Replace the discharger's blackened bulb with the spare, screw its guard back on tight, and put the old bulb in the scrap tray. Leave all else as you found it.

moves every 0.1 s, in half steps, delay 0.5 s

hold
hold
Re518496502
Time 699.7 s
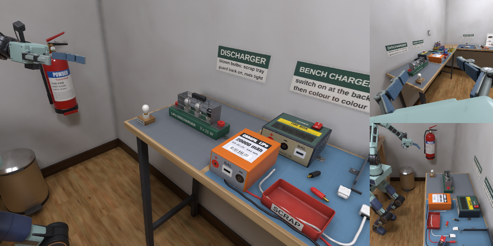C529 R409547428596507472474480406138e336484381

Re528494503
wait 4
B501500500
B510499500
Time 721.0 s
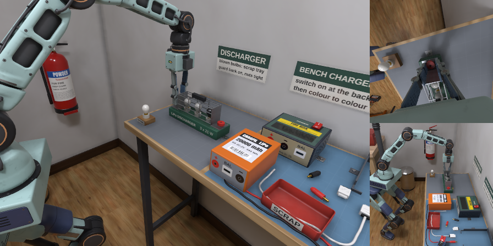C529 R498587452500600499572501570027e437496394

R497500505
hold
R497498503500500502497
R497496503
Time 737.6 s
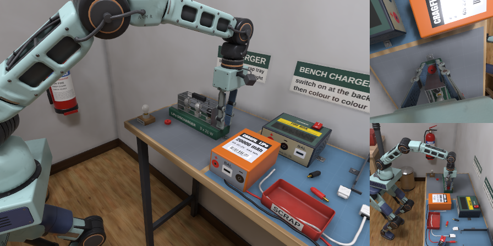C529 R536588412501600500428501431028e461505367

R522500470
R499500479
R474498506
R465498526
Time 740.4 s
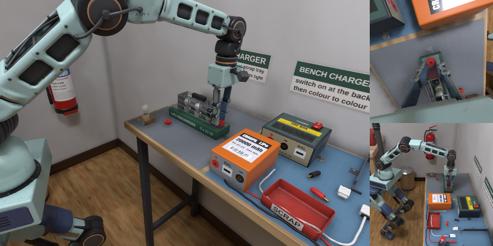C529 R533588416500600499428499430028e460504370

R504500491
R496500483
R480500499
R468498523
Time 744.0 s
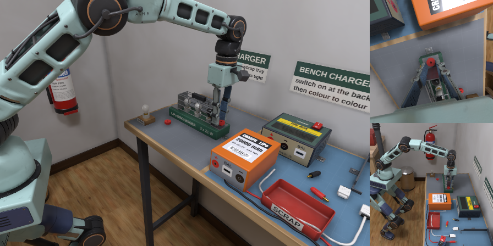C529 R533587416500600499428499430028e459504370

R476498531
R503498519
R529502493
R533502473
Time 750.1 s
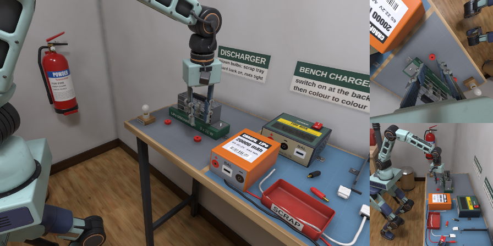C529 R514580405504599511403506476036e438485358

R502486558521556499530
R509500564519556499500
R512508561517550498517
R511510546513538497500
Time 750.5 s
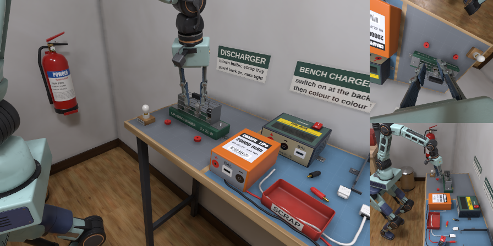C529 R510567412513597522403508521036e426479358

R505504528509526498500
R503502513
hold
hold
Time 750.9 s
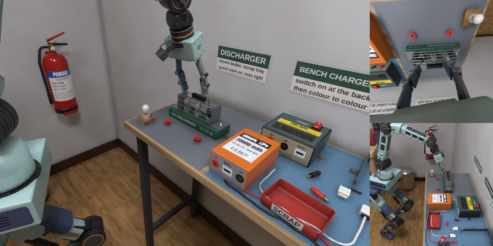C529 R511565425525593528420503560069e421477360

hold
R507514504
R514528510502498499500
R516534512
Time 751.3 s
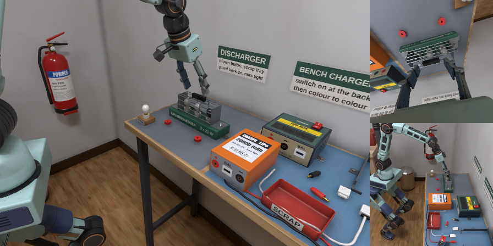C529 R512566431530591529431500572076e421478363

R510530509
R505516505
R502506500
hold
R500500500500500500479
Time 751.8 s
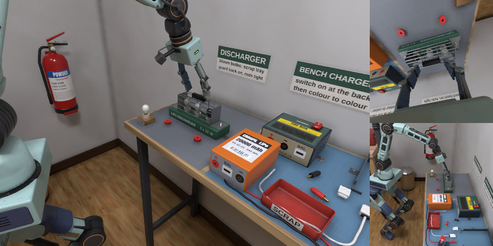C529 R514569432530591530430500572076e423478363

hold
hold
hold
hold
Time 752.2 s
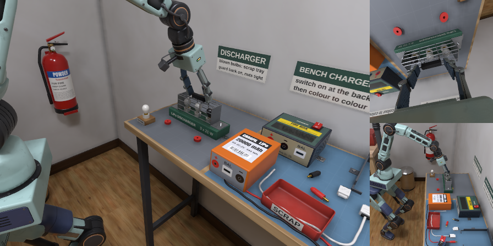C529 R515573433531590530430500571076e426479364

hold
hold
hold
R500488500
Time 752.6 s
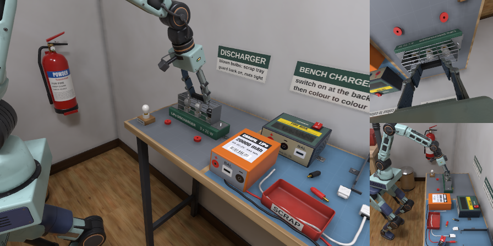C529 R515573433531590530430500571059e426479364

R500474500
R500462500
R500456500
R500446500
R497438495
R485448476
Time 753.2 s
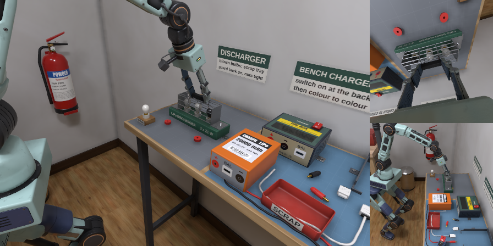C529 R515572433530590530430500571059e426479364

R472468454
R462486439
R455496431
R454502427
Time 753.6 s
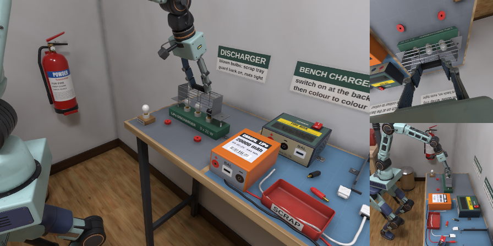C529 R515563433530590530430500571059e423478363

R456504429
R459516434
R460530438
R473552458
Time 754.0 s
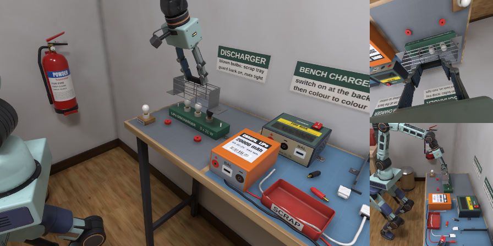C529 R510555424531590530430500571059e414475359

R487570478
R496580493
R499578498
R500558500
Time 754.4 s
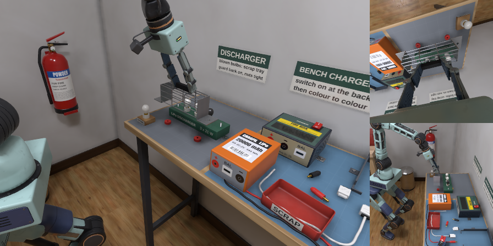C529 R500556408531590530430500571059e399473354

R500540500
R500526500
R498520500
R498510500
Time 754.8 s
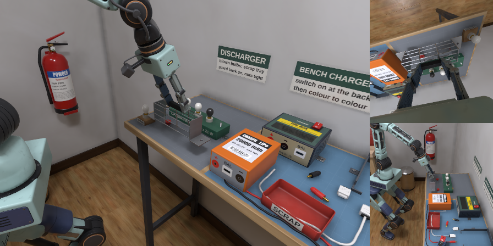C529 R496571402531590530430500571059e399473354

hold
R500504500
hold
R500500500
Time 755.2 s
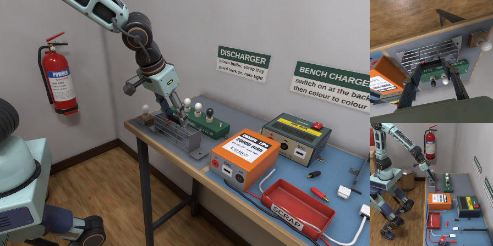C529 R496581402531590530430500572059e404473355

hold
hold
hold
R500500500500500500513
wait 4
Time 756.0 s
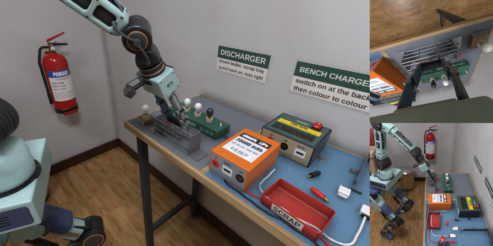C529 R496582402531590530430500572059e404473355

R495488495
R492472492500500502500
R507462504494500507500
R535464523489500512500
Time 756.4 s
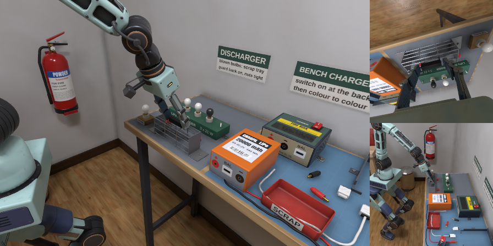C529 R496582402531590530430500572072e404473355

R558472541484500517500
R570480550481500520500
R575486556481500520500
R575490554481500520485
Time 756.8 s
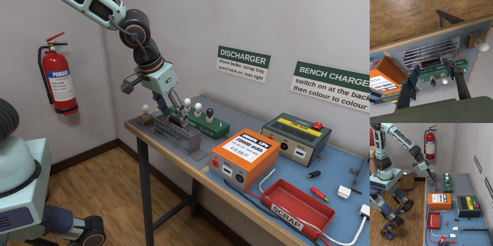C529 R495578401530591529430500572072e402473354

R570498550481500518500
R563508547484500515473
R549514537489500512500
R536516528492500508500
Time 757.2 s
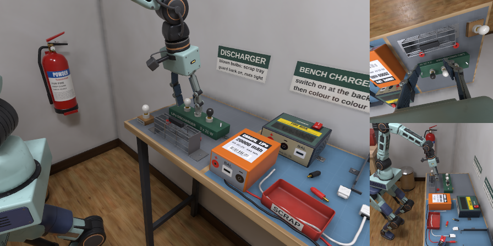C529 R506572409519596519430500571072e418476359

R521512516495500505500
hold
hold
hold
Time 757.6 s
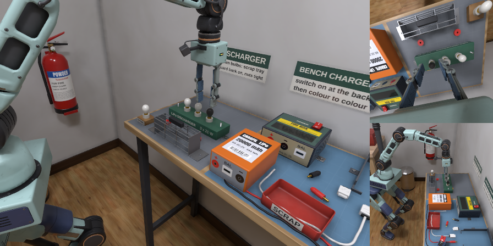C529 R521572420505600505430500572047e443490372

R500510500
R500522500
R500530500
R500530500
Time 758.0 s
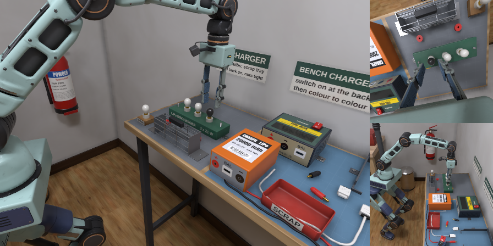C529 R526575424499600500430500572043e451499378

R500528500
R500524500
R500514500
hold
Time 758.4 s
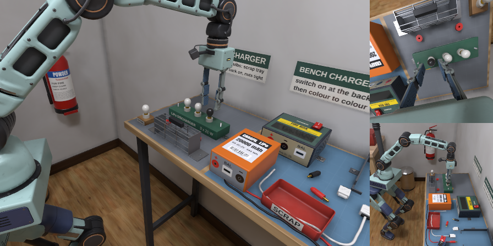C529 R526577424500600500430500572043e451499377

hold
R500498500500500500476
hold
hold
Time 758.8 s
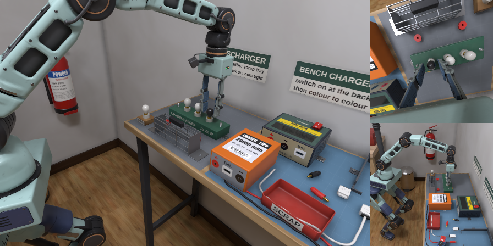C529 R526583424500600500430500572043e452499378

hold
R500500500
hold
R500500500500500500494
hold
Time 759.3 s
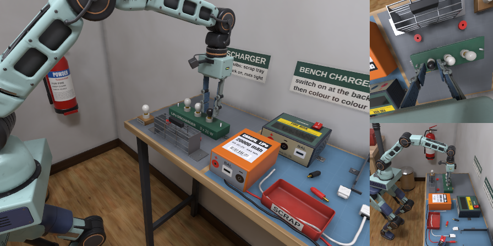C529 R526583424500600500430500572029e452499378

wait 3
R500492500
R500482500
R500472500
R500464500
R498464500
R500486500
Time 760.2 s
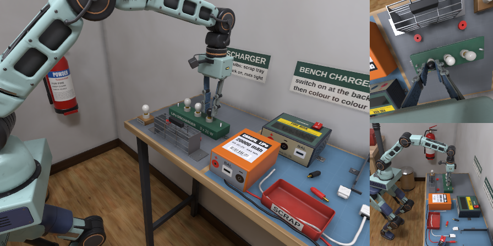C529 R526583424500600500430500572024e452499378

R500492500
hold
hold
hold
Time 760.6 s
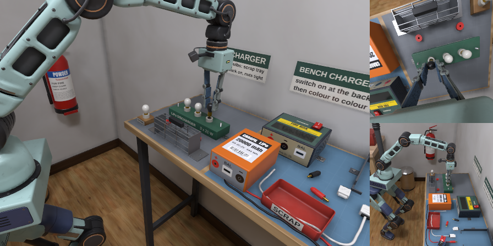C529 R526578424501600501430500572024e451498377

hold
R500482500
R500460494500500498500
R502446474505500487500
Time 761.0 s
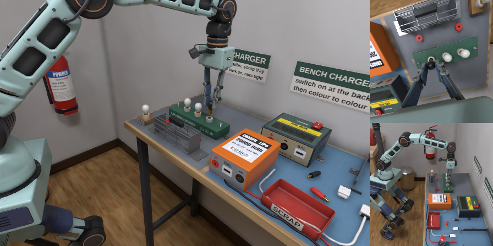C529 R526576424500600500430500572024e451498377

R508444451510500476500
R513446425515500465500
R521454406516500459500
R532466395516502471500
R547482392512504486500
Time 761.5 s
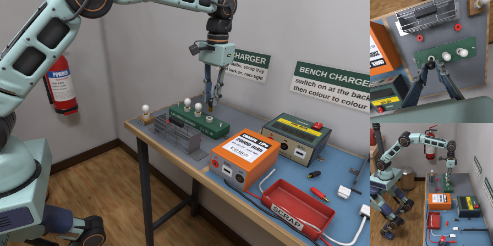C529 R526572424501600500430500572024e450497377

R560496393509504496500
R562500392509504496500
R563500390510504494500
R563500390510506494500
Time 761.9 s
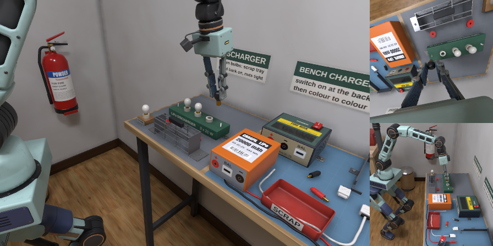C529 R529561408525596511431510572024e432482364

R564502392510506494500
R562506394510504494500
R556516401510504494500
R551528410510504492500
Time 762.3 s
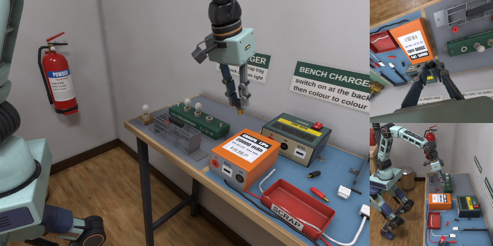C529 R541558384532593518434508575024e433481354

R542538424508504494500
R535544434507504496500
R531550444505504495500
R525554451505504495500
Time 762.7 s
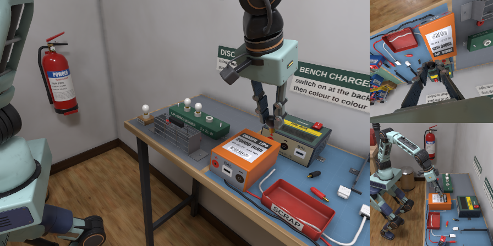C529 R555559360536590524437505577024e442487345

R517548463505502495500
R512534476505502497500
R505518487
hold
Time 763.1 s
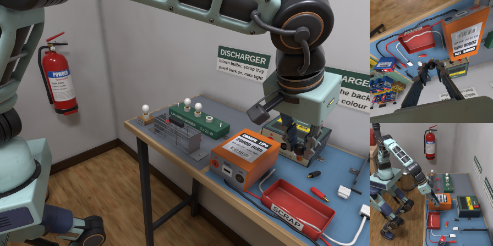C529 R564567342540587529439502579024e450494335

hold
hold
R498516501500502500500
R495532505500506500500
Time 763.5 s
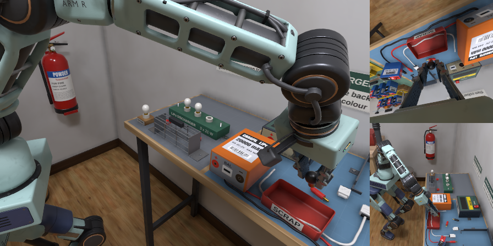C529 R569577334543585532441500581024e454500329

R495542505500506500500
R495544503500506500507
R498546501
R500542502
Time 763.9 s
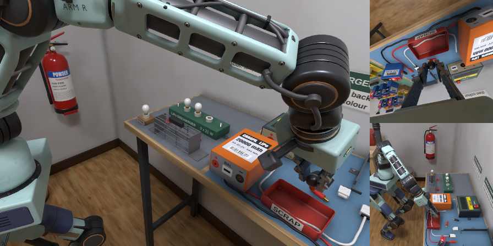C529 R569577333543585531441500581024e454500329

R496532499
R491520494
R488516491
R488518491
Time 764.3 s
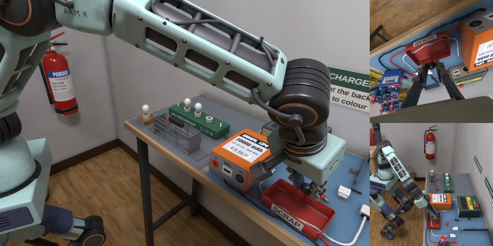C529 R568586334544584530444500583025e454500329

R491522494
R495522497
R496512499
R498504500
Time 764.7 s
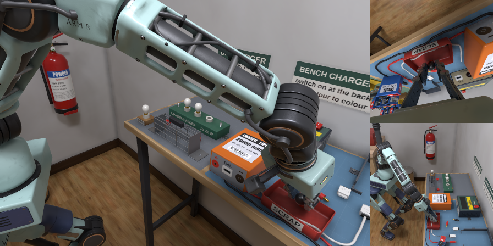C529 R567592334545584530445500583025e455501327

hold
hold
R500500500500500502510
hold
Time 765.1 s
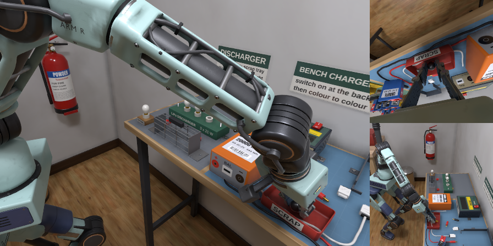C529 R565596332545584530445500583025e454501326

hold
hold
R499490498
R495470497
R491450494
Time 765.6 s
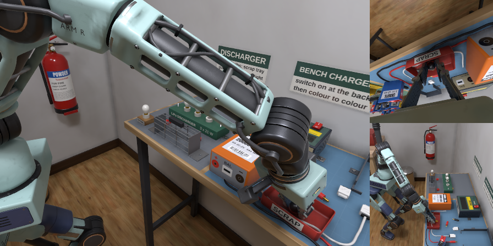C529 R564596332544585530445500583025e454501326

R488438491
R486424490498498500500
R486408490498496501500
R474404504497496503500
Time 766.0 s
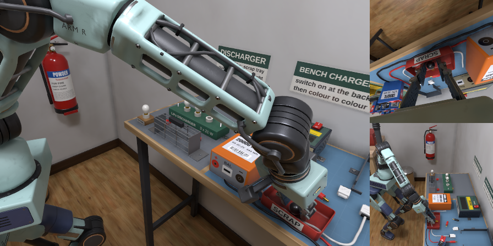C529 R564596332544585530445499583035e454501326

R458410527495496503500
R438434557495494503500
R423468584495494505500
R418492599495494505500
